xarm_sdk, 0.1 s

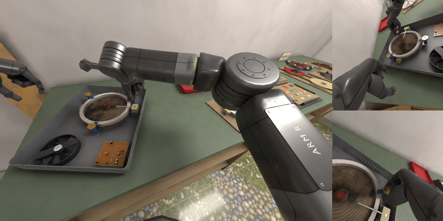R 654 38 70, 0 0 -100, 97 -25 0, 8, tips 16 30 124, 15 63 125, 7 44 66, -10 40 58, -21 40 53. L 625 367 132, 0 0 -100, -55 84 0, 27, tips 15 -18 125, 15 -76 126, 6 -44 75, -10 -40 66, -21 -39 59. Base. Head -12 28. Camera 239 -16 386, 69 -18 -70, -19 -98 6
right.set_servo_cartesian([654.1, 37.7, 69.8, -179.8, 0.2, 75.3])
right.set_gripper_position(73)
right.move_thumb(15.6, 29.9, 124.1)
right.move_index(15.2, 62.6, 125.4)
right.move_middle(6.5, 43.7, 65.8)
right.move_ring(-9.7, 40.3, 58.1)
right.move_little(-21.3, 40.0, 52.8)
left.set_servo_cartesian([625.1, 367.5, 132.4, 179.8, 0.1, -147.0])
left.set_gripper_position(238)
left.move_thumb(15.4, -17.8, 124.6)
left.move_index(15.3, -75.9, 125.6)
left.move_middle(6.1, -43.6, 74.8)
left.move_ring(-9.7, -39.7, 65.8)
left.move_little(-21.4, -39.2, 59.5)
base.move(0.0, 0.0, 0.0)
head.move(-11.5, 27.6)

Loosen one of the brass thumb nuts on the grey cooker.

right.set_servo_cartesian([654.1, 37.6, 70.5, -179.8, 0.2, 93.3])
right.set_gripper_position(0)
right.move_thumb(17.2, 48.9, 117.8)
right.move_index(19.1, 42.6, 117.7)
right.move_middle(6.5, 43.7, 63.5)
right.move_ring(-9.8, 40.8, 57.6)
right.move_little(-21.3, 40.9, 51.3)
left.set_servo_cartesian([624.8, 367.1, 132.6, 179.7, 0.1, -147.0])
left.set_gripper_position(235)
left.move_thumb(15.3, -18.1, 124.6)
left.move_index(15.1, -75.3, 125.6)
left.move_middle(6.0, -43.6, 75.1)
left.move_ring(-9.8, -39.8, 65.8)
left.move_little(-21.1, -38.5, 59.5)
base.move(-0.1, 0.0, 0.0)
